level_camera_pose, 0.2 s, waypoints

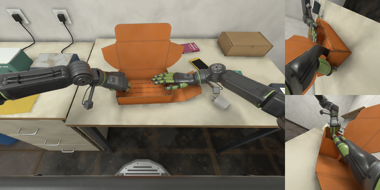R 129 507 366, -51 85 -13, -86 -49 14, 30, tips 56 103 74, 27 143 97, 4 154 102, -18 144 97, -40 122 86. L -103 483 374, -4 89 46, -100 -3 -2, 17, tips 16 -28 124, 23 -60 124, 6 -58 123, -10 -44 55, -22 -42 51. Base. Head 0 55. Camera 517, 0 82 57, 100 0 0
R532627342449585487414451514030t500500500i500500500m500500500r500500500l500500500 L474621343496589546400497498017t500500500i500500500m500500500r500500500l500500500 B500500500 E500500

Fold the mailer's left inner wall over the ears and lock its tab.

R532628341450585486414452514030m500499500l499499502 L474621344496589546400497498031t499505500i501489501m500489502r500502505l500501503 E499499
